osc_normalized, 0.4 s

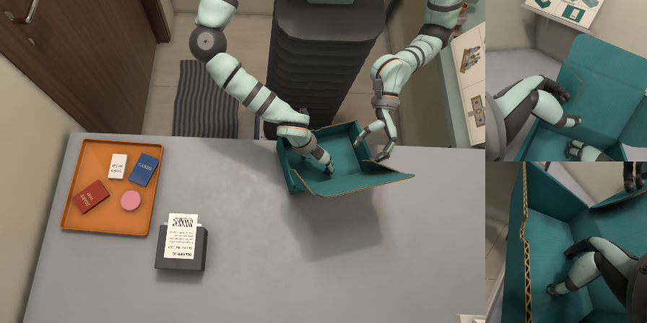R 470 -18 865, 0 -1 -100, 47 88 -1, 64, tips 12 1 105, 17 78 105, 4 78 105. L 486 77 1018, 61 -64 -46, -69 -72 9, 38, tips 13 -13 105, 18 -62 105, 4 -65 105. Base. Camera 797 -204 1779, -33 -3 -94, -6 100 -1

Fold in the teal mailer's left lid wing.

[-0.003, -0.001, 0.002, 0.000, 0.000, 0.000, -0.22, 0.000, 0.000, 0.000, 0.000, 0.000, 0.000, 0.000, 0.000, 0.000, -0.291, 0.066, 0.002, 0.163, 0.018, -0.560, 0.04, 0.000, 0.000, 0.000, -0.001, -0.013, 0.001, 0.000, 0.000, 0.000, 0.000, 0.000, 0.000]
